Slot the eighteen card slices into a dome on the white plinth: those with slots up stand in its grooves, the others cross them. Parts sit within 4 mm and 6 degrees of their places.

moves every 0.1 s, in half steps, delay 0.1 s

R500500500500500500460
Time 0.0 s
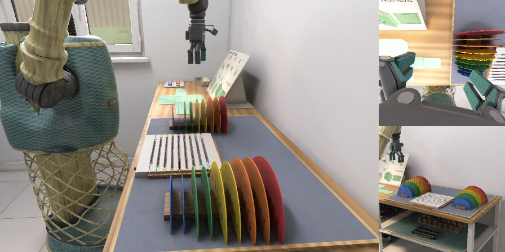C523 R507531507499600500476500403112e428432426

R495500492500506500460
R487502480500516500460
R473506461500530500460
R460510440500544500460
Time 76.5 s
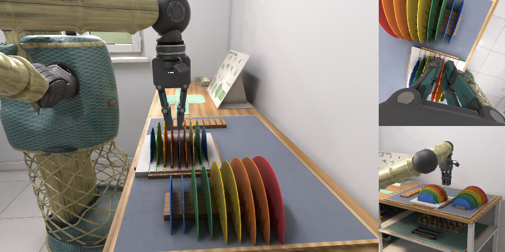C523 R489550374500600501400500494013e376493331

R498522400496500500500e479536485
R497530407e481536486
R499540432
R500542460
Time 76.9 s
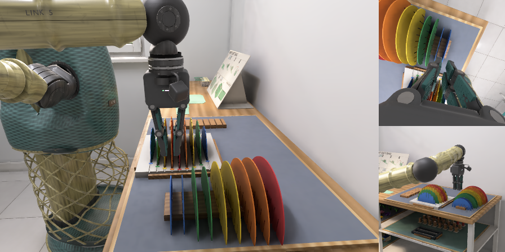C523 R488555352500600500400500494013e370501328

R501530483
R501516497
R499506503
R499502503500500500500
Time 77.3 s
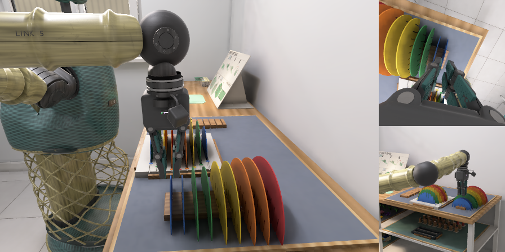C523 R488562346500600500400500494013e369504327

hold
R501500502
hold
hold
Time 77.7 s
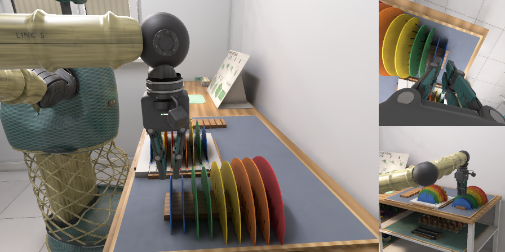C523 R488562346500600500400500494013e369505327

hold
hold
hold
R499496503
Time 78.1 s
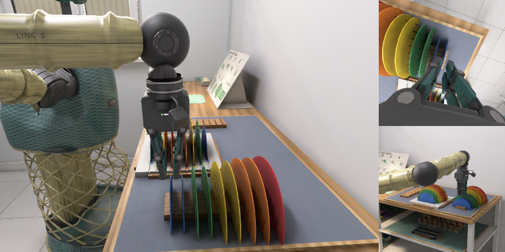C523 R488562346500600500400500494013e369505327

hold
hold
hold
R501518502
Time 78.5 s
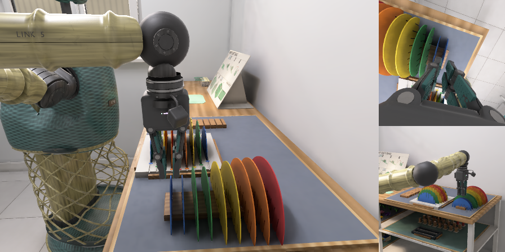C523 R488562347500600500400500494013e369505327

R501534502
R501530502
R500516500
R499510503
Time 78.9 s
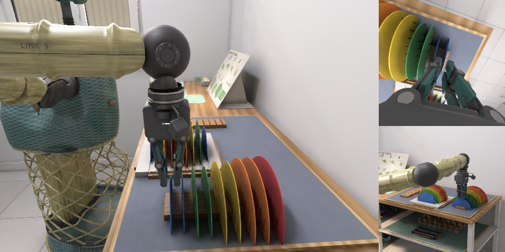C523 R488567347500600500400500494013e370506327

R499510503
hold
R501502502
R501500502500500500487
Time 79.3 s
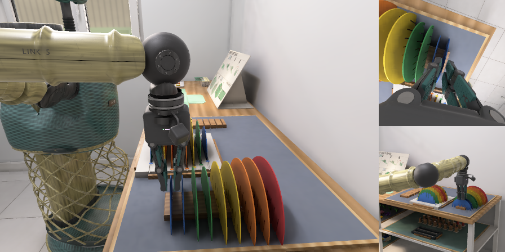C523 R488569347500600500400500494013e370506326

hold
hold
hold
hold
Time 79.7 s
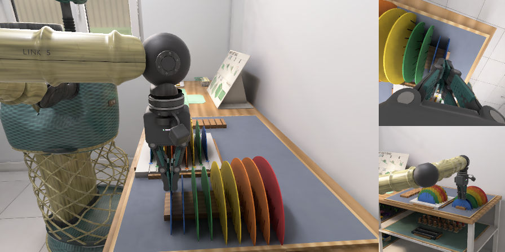C523 R488569347500600500400500494001e370506326

hold
R499472503e498498501
R499442503500498500500e498490504
R499412510500490500500e501474509
R501398521498478501500e505464511
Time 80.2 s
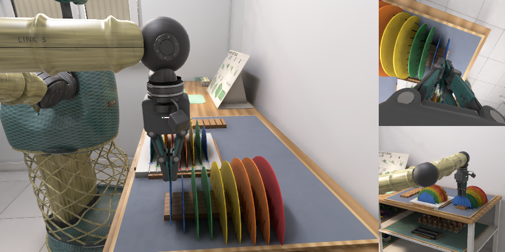C523 R488561347500600500400500492001e369505327

R502410537498462501500
R502434548500448500500
R503454553500442500500
R503466553500440500500
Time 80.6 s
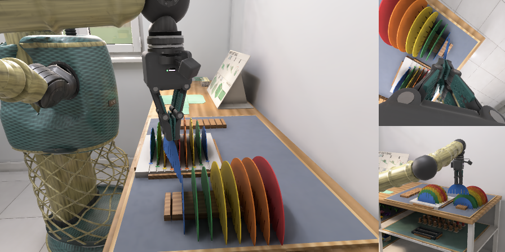C523 R489544355501600500408500462001e371498329

R504476554501442502500e519486507
R503482553501442502500e520490506
R503488553500442500500e518490505
R503490553500442500500e518490505
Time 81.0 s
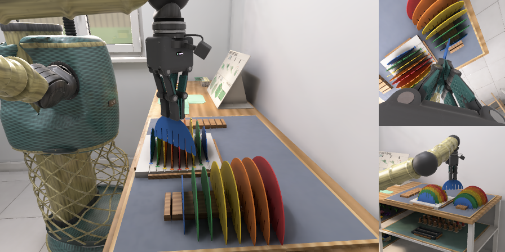C523 R489539366500600500433500426001e375494331

R503494553500440500500e518492505
R503498553500440500500e518492505
R503500550500442500500e520494506
R503502550500444500500e522494505
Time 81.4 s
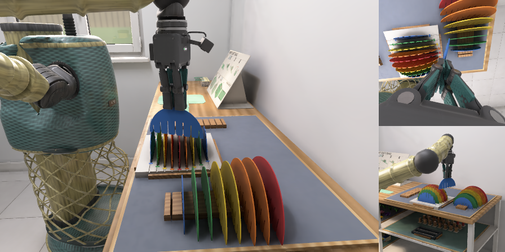C523 R490538377500600499472499404001e378492332

R504508543501452502500e518498503
R500512531501462502500
R500520519500478500500
R499522510
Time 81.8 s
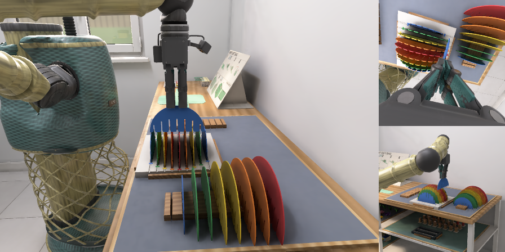C523 R490540385499600499505499400001e383491333

R500518504
R501510502
R501506502
hold
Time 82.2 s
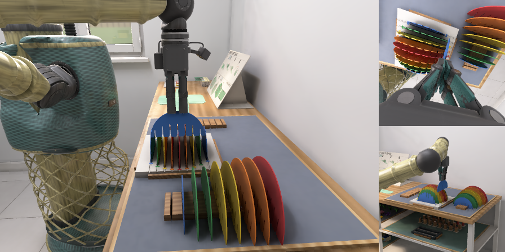C523 R491544386500600499506499400001e383492333

R498500501
hold
hold
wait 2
R504502502
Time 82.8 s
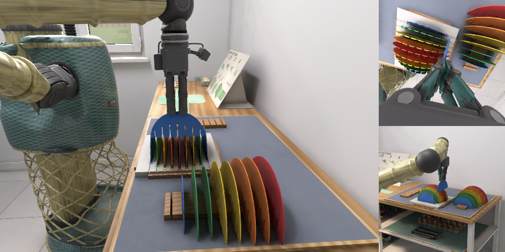C523 R490544386500600499506499400001e383492333

R505504504503500501500
R504506502
R501508502
R500518500
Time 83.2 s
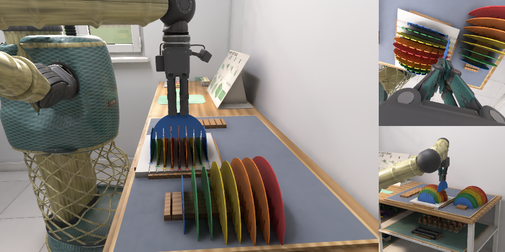C523 R491545386500600501506501400001e384493333

R500528500
R500538500
R500542500
R500542500e505522492
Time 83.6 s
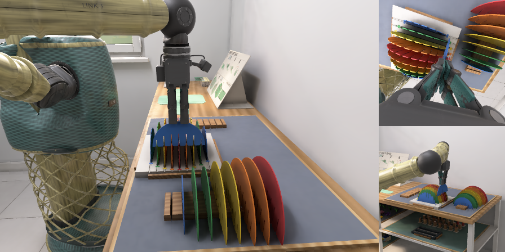C523 R491551386499600501506501400001e384494332

R501540502
R500532500
R499518503
R499506503
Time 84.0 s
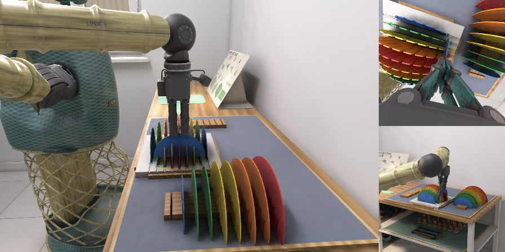C523 R491560386499600501506501400001e384498331

hold
R500500500
hold
hold
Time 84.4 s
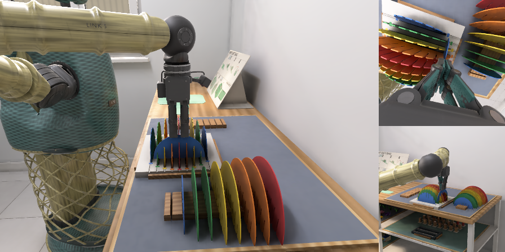C523 R491561386500600501506501400001e384498331

hold
R499500503498500501510
R499500503498500501507
R501498502500500500500
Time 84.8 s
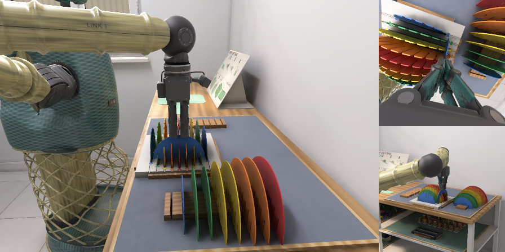C523 R491561386499600500506500400006e385498331

hold
hold
hold
R500480496500506500500
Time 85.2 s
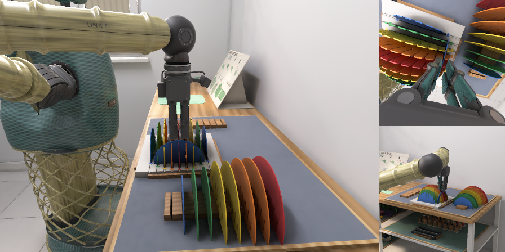C523 R491561386499600500506500400013e385498331

R500462488500516500500
R502464473500536500500
R504480455500554500500e485502498
R505492445500562500500e482508495
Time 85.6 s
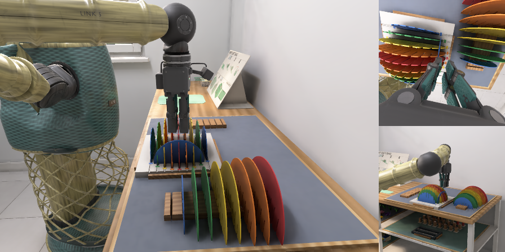C523 R491555383499600501492501400013e383496331

R505496445500564500500e485506495
R506498446497564499500e486502497
R504502447497564499500e488508496
R503504446500564500500
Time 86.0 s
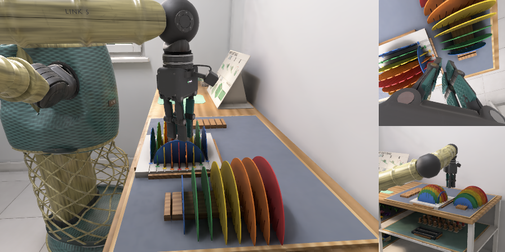C523 R493554369500600500442500418013e379497330

R505506445500564500500
R506508446498564501500
R505512449498564501500
R504518450497560499500e492512495
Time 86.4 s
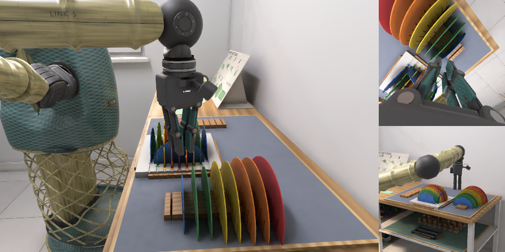C523 R494556357499600501411500455013e377498330

R505524452499556498500
R504532465499542498500
R503534479498526501500
R500524493498512501500
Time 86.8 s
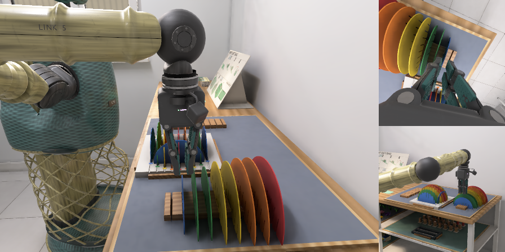C523 R495562348500600500400500490013e376501329

R499514498
R498506501
hold
R501500502500500500500
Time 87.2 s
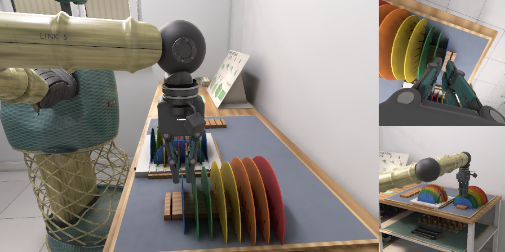C523 R495565347500600500400500494013e376501328

R501498502
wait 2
R498512501
R498522501
R500522500
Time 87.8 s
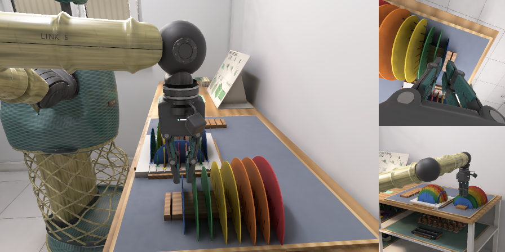C523 R495566347500600500400500494013e376502328

R501512502
R499506503
hold
R500500500
